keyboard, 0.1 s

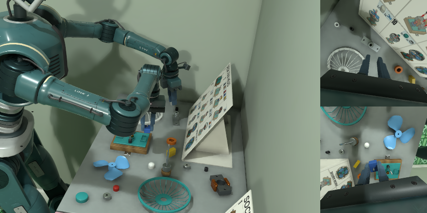R 12 736 1242, 0 100 0, -100 0 -6, 21. L 115 770 1536, 16 98 7, 38 0 -93, 22. Base. Camera 882, 4 46 89, 100 -8 0

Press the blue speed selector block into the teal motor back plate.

R> a15 f4 w16 e2 x21
